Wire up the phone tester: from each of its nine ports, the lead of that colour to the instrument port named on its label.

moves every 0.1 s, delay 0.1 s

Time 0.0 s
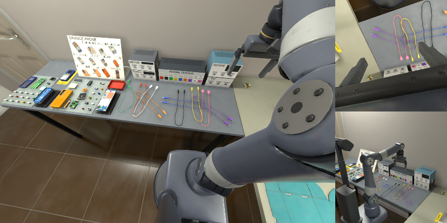C558 R578569341500600500401500513110e546519263

hold
B502504500
B507515501
B513529502
B519541502
B523548502
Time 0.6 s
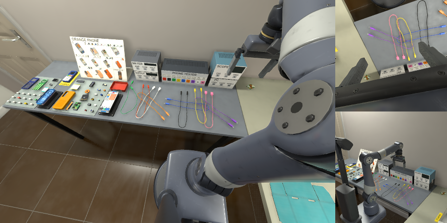C558 R577569341500600501401499513110e548519262

B524552503
B522549503
B519542502
B514530502
B508517501
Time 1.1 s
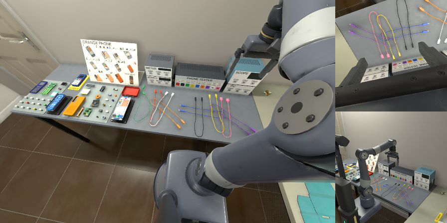C558 R578569341500600500401500513110e548519262

hold
hold
hold
hold
hold
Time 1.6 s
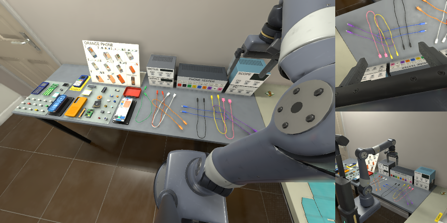C558 R577569341500600500401500513110e546519263

hold
hold
R500501500
R500506500e500506500
R500513499e500514500
R501519499e500520500
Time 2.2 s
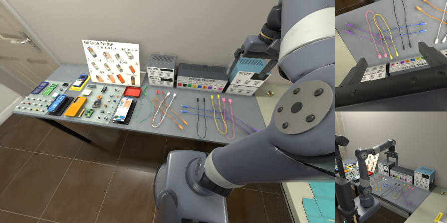C558 R577569341500600500401500513110e546518263

R501524500e500521500
R500525500e500520500
R500523499e500520500
R500519500e500520500
R501519500e500520500
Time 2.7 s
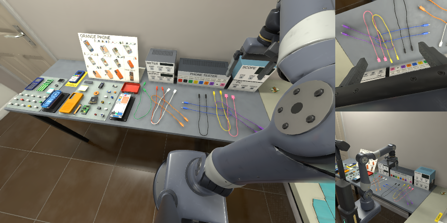C558 R577571341500600500401500513110e546518263

R500519500e500520500
R500520499e500520500
R500519500e500520500
R501519500e500520500
R501518500e500520500
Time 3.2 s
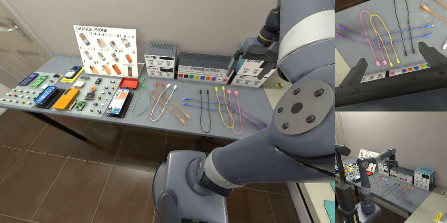C558 R577571341500600500401500513110e546518263

R500520499e500520500
R500519499e500521500
R500513500e500521500
R500506500e500513501
hold
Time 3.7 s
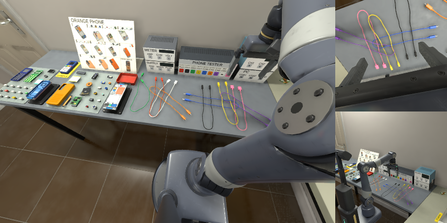C558 R577569341500600500401500513110e546518263

hold
hold
hold
R499501501502499500500
R496502502505499499500
R491504504510498499500
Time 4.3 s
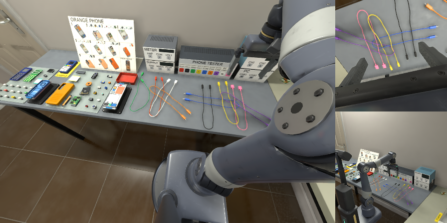C558 R577569341500600501401500512110e546519263

R487505506514497499500
R485505507517496499500
R483505508518496499500
R483505508518496499500
R483505508518496499500
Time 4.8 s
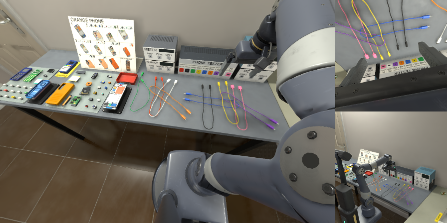C558 R570572345501596527400499507110e541520250

R483505508518496499500
R483505508518496500500
R485505508517496500500
R486504507516496500500
R489503505512497500500
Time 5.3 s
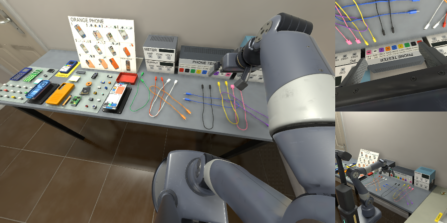C558 R561574349500582557400500499110e537523235

R494502503507499501500
R498501502503500501500
R500500501501500500500
hold
hold
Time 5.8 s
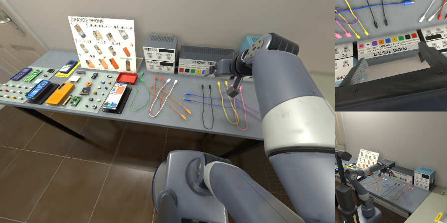C558 R558575351498574567400500497110e537524231

R505503502499500500460
R511507505499501500460
R521513509497502500460
R529518513496502500460
R535522516495503500460
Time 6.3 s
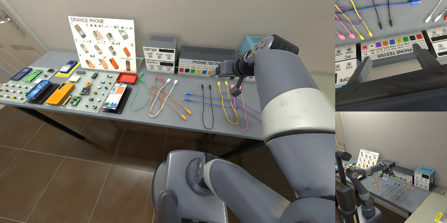C558 R564579354499577564400500498083e537523236

R538523517495503500460
R540524517495503500467
R540524517495504500500
R539525517495504500500
R539525517495504500500
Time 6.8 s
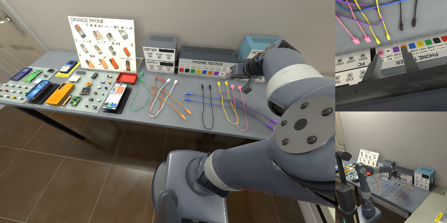C558 R585592363502582557400500504038e543519257

R538524517495503500500
R539523517494503500500
R540524517494504500500
R539524517495504500500
R536522516496503500500
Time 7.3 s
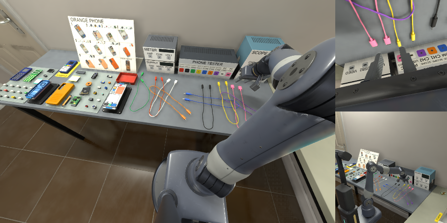C558 R606606372505588547401500511037e557522278

R531520514496503500500
R523514509497502500500
R514508506498502500500
R506503502
hold
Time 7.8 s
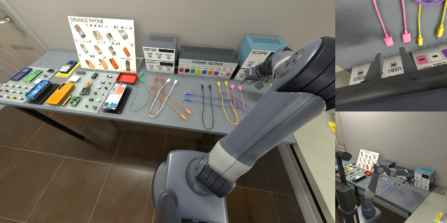C558 R619614378506591541401500515037e568529291

R500499499
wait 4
R500499499
hold
hold
R500506501500500500494
R500513503
R501520505500499500500
